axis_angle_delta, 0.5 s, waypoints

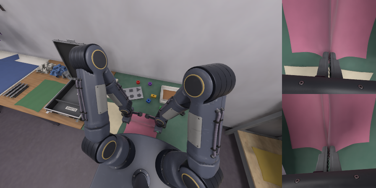R 270 -49 858, 0 0 -100, 100 -5 0, 3. L 281 169 858, 0 0 -100, -100 4 0, 2. Base. Head 14 54. Camera 43 18 1576, 56 14 -81, 24 -97 0

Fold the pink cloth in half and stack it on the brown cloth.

right position: 0.1 -0.1 5.7; rotation: -0.03 0.09 1.00 0.6; gripper: 0.4
left position: 0.0 0.1 5.7; rotation: 0.30 0.95 0.02 0.2; gripper: 0.0
base: 0.0 0.0 0.0
head: 0.1 -0.1
